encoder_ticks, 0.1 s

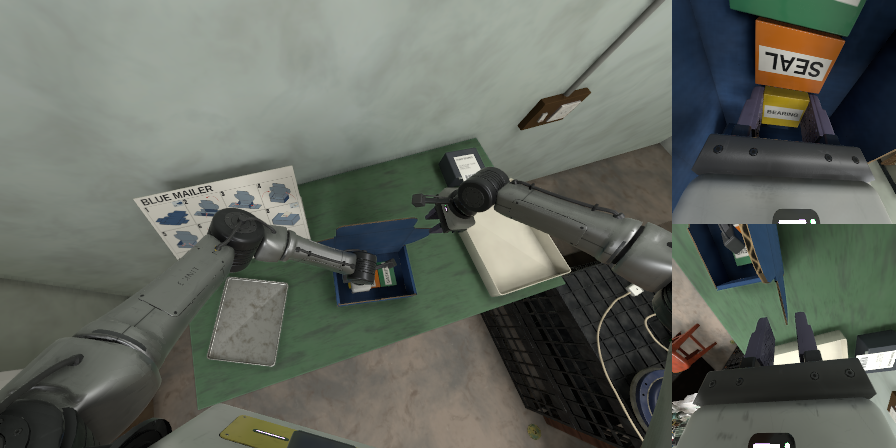R joints 80 38 -110 91 94 -58 -60, 519 -183 240, -9 20 -97, 94 35 -1, 28. L joints 51 7 -111 76 54 -61 17, 368 -20 24, 0 0 -100, -94 -35 0, 47. Torso joints 539. Base. Head 13 69. Camera 214 13 882, 35 8 -93, 23 -97 0
2962,2483,795,3082,3116,1390,1360,28,2632,2128,783,2913,2658,1358,2242,47,539,0,0,2048,2198,2831

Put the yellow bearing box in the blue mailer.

2962,2483,795,3082,3116,1391,1360,28,2626,2124,782,2898,2658,1366,2231,59,539,0,0,2048,2198,2830
